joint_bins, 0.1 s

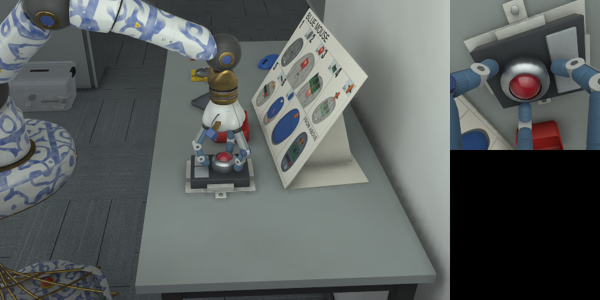R joints 53 44 38 83 -28 63 -122, 527 -254 52, 1 1 -100, -38 93 1, 67, tips 0 -42 146, 36 21 147, -36 21 147. Torso joints 439. Base. Camera 171 -1145 701, 31 78 -55, 93 -38 -1

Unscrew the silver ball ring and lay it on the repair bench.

122 126 118 128 136 126 165 121 128 128 128 128 128 128 128 128 128 128 128 128 128
